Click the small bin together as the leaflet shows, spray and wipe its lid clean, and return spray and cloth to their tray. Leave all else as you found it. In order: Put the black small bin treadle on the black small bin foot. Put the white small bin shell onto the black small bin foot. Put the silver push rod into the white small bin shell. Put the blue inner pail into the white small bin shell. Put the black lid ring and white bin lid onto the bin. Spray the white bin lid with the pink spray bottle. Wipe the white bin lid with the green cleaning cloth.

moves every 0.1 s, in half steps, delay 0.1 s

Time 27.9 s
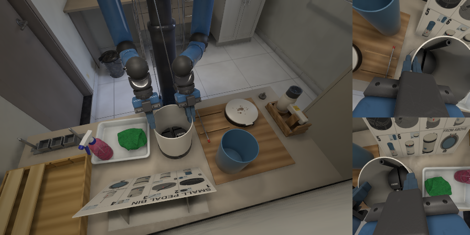C556 R470637332513587452404500473000e432614427 L509646344515586452406498467007e522616445

R501504502 L500502500
R501490502 L500496500
R497472503502496499500 L500494500
R493460503499494498500 L500492500
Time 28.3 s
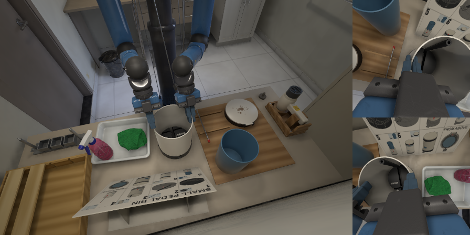C556 R470635332513588455404500472000e432614427 L509645344515586452406498467007e522617446

R480470505497488499500 L500488500
R466488507495482498500 L498486501
R456500509494474496500 L496488502
R448506510494470496500 L496490502
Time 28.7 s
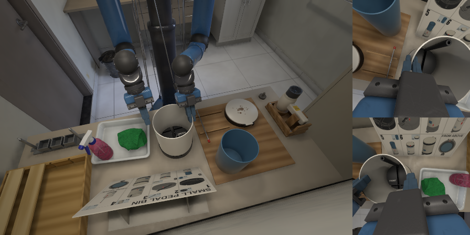C556 R464631333520587454408501461000e430614427 L509644344516586452406499467007e522616445

R446506511493468494500
R447506513493468494500
R447506513492470497500
R448506512492470497500
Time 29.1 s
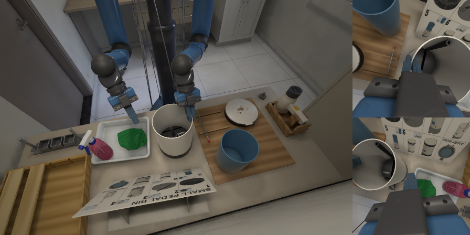C556 R452632335534583457420501440000e424616432 L509644343516586452406499467007e522616445

R453506512494472496500
R458506510494476496500
R468504508497482497500
R481502506497488499500
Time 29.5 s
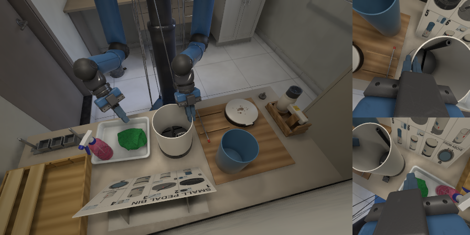C556 R442633337545580460434500425000e420616435 L509644343516586452406499467007e522616445

R491500504498494501500
R497500503500498500500
hold
hold
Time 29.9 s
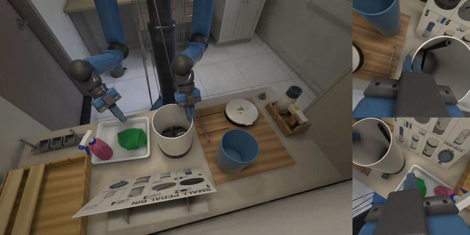C556 R440634338547579462437500422000e419616434 L509644343516586452406499467007e522616445

L499494503
hold
L499498503
L501502502
L502504504
L502502504
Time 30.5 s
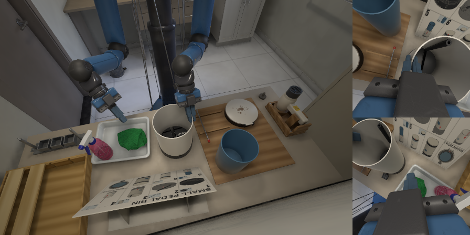C556 R440634338547580462437500422000e419616434 L509645344516586452406499467007e522616445

L502502504499500503522
hold
hold
hold
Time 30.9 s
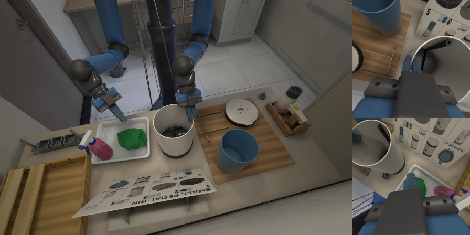C556 R440634338547580462437500422000e419616434 L510645344515586452406498467009e523616446

hold
hold
hold
hold
L500478500
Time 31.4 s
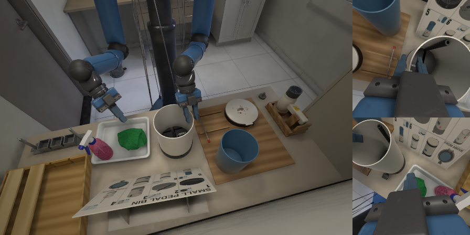C556 R440634338547580462437500422000e419616434 L510645344515586452406498467029e523617446

L501452502
L505438502502500499500
L513436501503500501500
L534452502507502501500
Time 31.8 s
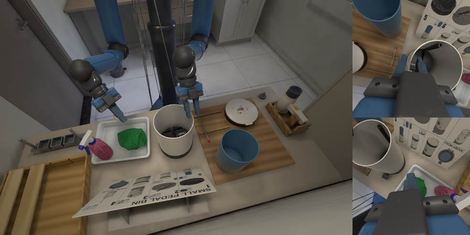C556 R440634338547579462437500422000e419616434 L511635344515586452406498467029e522616444

L556476503510502502497
L564516500515504504500
L562552496520504504500
L550578493520504504500
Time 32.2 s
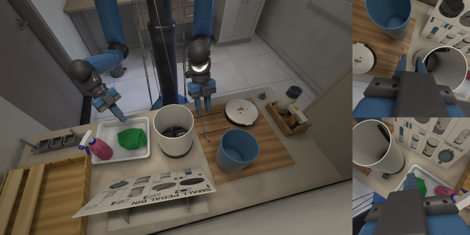C556 R440634338547579462437500422000e419616434 L522634344511591460405498469026e524615439

L534594489520506504500
L526600489520506504500
L521600488519504503500
L516602486519504503500
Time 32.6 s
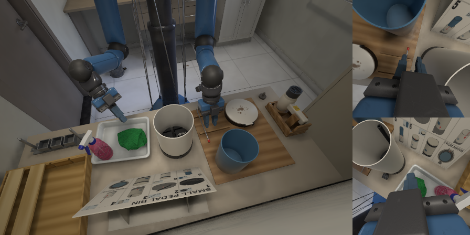C556 R440634338547579462437500422000e419616434 L530655342507596475404499473026e527614436

L512600488517504503500
L509592487515504504500
L506582489512504503500
L505562491510504502500
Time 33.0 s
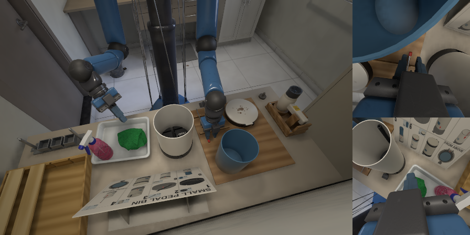C556 R440634338547580462437500422000e419616434 L533677339503599487403500476026e529611427

L503540497507502501500
L502518499503500501500
L500504500
hold
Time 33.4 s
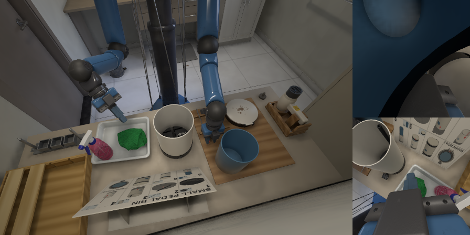C556 R440634338547580462437500422000e419616434 L534685338502600492403500477026e529607421

hold
L500516504500498500500
L499532507
L497532503500498500500
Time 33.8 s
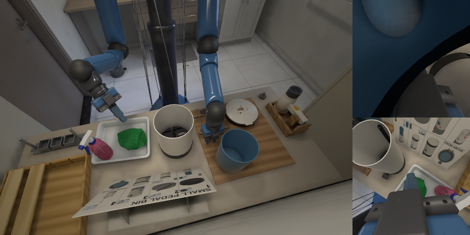C556 R440634338547579462437500422000e419616434 L533687339502600492403500476026e529607421

L498524501500498500474
L500514500
L500506500
hold
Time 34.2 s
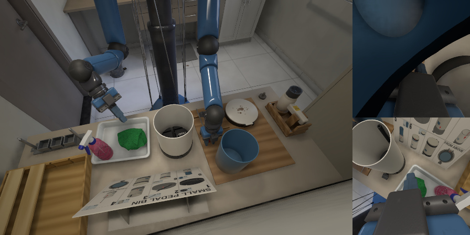C556 R440634338547580462437500422000e419616434 L533692339502600492403500475026e529606419

hold
hold
hold
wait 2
L501476502
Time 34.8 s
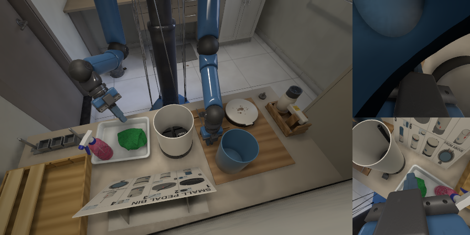C556 R440634338547580462437500422000e419616434 L533692339502600492403500475010e529606419

L499450503498502501500
L495428509493506503500
L489410514485508507500
L483402521480514509500
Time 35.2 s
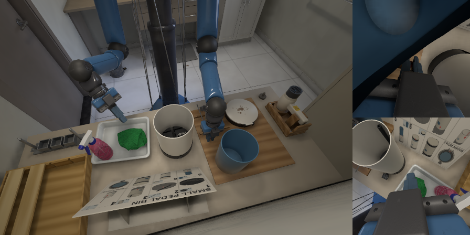C556 R440634338547580462437500422000e419616434 L532679340500599487402497478010e529609425

L478402525476518511500
L478404523474518511500
L477404521473518514500
L475406518473520514500
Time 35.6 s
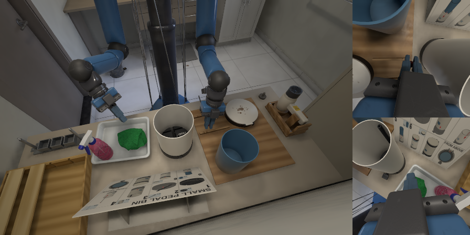C556 R440634338547579462437500422000e419616434 L528657345490595469401487492010e529615440

L475410518473520512500
L474410516471520513500
L475412513471520513500
L476414511473518512500
